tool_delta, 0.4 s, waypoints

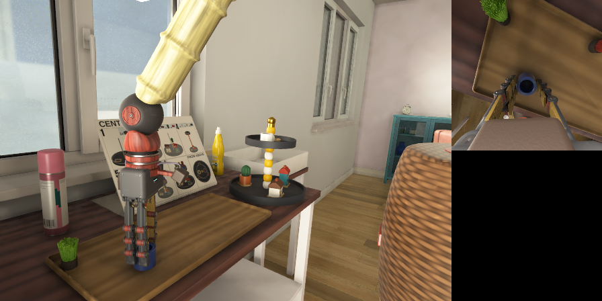R -157 315 526, 1 100 -1, 18 0 98, 45. Base. Camera 361, 1 19 98, 100 -4 0

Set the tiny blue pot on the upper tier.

R499509460500501498497
